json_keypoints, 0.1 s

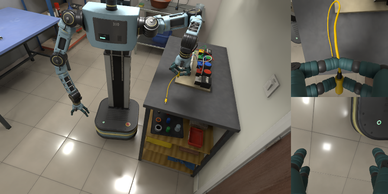R 203 -291 449, 0 0 -100, 0 100 0, 112, tips 19 -66 131, 19 66 131, -19 66 131, -19 -66 131. L 281 432 1031, -8 2 -100, 31 95 0, 0, tips 19 4 107, 19 -6 107, -19 -11 107, -19 11 108. Base. Camera 1060 209 1612, -70 4 -72, -4 99 9
{"right": {"points": [203.2, -291.2, 568.8, 202.9, -357.2, 448.8, 202.9, -225.5, 448.7], "thumb": [18.6, -65.9, 131.1], "index": [18.6, 65.7, 131.2], "middle": [-18.6, 65.7, 131.2], "ring": [-18.6, -65.7, 131.2]}, "left": {"points": [290.8, 428.6, 1150.2, 283.8, 441.0, 1030.7, 277.7, 422.0, 1030.7], "thumb": [18.6, 4.2, 106.7], "index": [18.6, -6.0, 106.8], "middle": [-18.6, -11.4, 107.5], "ring": [-18.6, 11.2, 107.7]}, "base": [0.0, 0.0, 0.000]}

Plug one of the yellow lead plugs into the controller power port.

{"right": {"points": [203.6, -291.3, 568.5, 203.4, -357.2, 448.5, 203.4, -225.5, 448.4], "thumb": [18.6, -65.8, 131.2]}, "left": {"points": [291.7, 428.6, 1150.1, 284.8, 441.0, 1030.5, 278.7, 422.0, 1030.6], "thumb": [18.6, -6.2, 98.2], "index": [18.6, 9.4, 92.8], "middle": [-18.6, 6.1, 92.8], "ring": [-18.6, -6.3, 93.2]}, "base": [-4.4, 0.0, 0.000]}
